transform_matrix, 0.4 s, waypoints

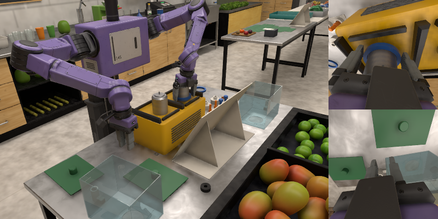R 466 -355 166, 0 1 -100, 100 9 0, 30. L 404 97 183, -19 8 -98, -39 -92 0, 91. Base. Camera 1118 -883 718, -58 68 -45, 77 64 -4
right matrix: -0.095 0.995 -0.001 0.466 0.995 0.095 0.008 -0.355 0.008 0.000 -1.000 0.166; gripper: 0.030
left matrix: 0.902 -0.386 -0.192 0.404 -0.377 -0.923 0.083 0.097 -0.209 -0.002 -0.978 0.183; gripper: 0.091
base: 0.000 0.000 0.000

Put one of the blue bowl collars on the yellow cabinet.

right matrix: -0.095 0.996 -0.001 0.466 0.995 0.095 0.008 -0.354 0.008 0.000 -1.000 0.166
left matrix: 0.903 -0.386 -0.190 0.403 -0.377 -0.923 0.081 0.097 -0.206 -0.001 -0.979 0.170; gripper: 0.082
